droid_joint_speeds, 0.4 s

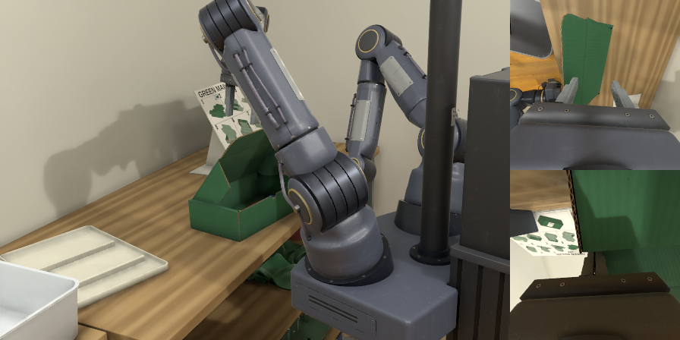R joints 7 53 8 136 -9 -90 -28, 500 -122 108, 98 18 -9, -18 98 0, 2. L joints -16 33 29 79 -39 81 -28, 488 25 270, 18 3 -98, 96 23 18, 63. Torso joints 515. Base. Camera -586 941 578, 71 -63 -30, -67 -74 -4

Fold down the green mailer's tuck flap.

[0.00, 0.00, 0.00, 0.00, 0.00, 0.00, 0.00, 1.00, -0.14, 0.21, 0.00, -0.02, -0.01, -0.05, 0.10, 0.43, 0.000, 0.000, 0.000, 0.000]
